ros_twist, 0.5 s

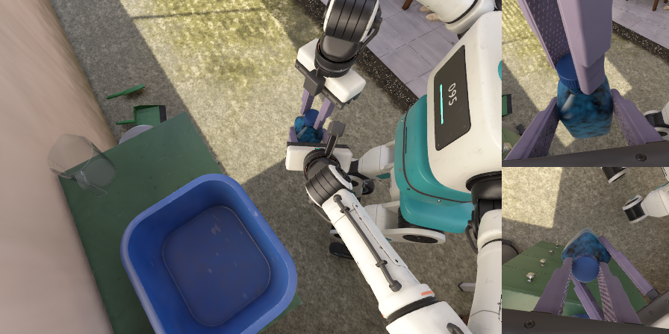R 403 51 240, 0 0 -100, -76 65 0, 37. L 399 57 169, 13 -75 -65, -99 -17 0, 71. Camera 458 410 767, 10 -35 -93, -97 -23 -1

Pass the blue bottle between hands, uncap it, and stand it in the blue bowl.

right_twist: {linear: {x: 0.092, y: 0.026, z: 0.047}, angular: {x: 0.16, y: 0.00, z: 0.00}}
right_gripper: {position: 0.000}
left_twist: {linear: {x: 0.001, y: 0.004, z: 0.002}, angular: {x: 0.00, y: 0.00, z: 0.00}}
left_gripper: {position: 0.061}
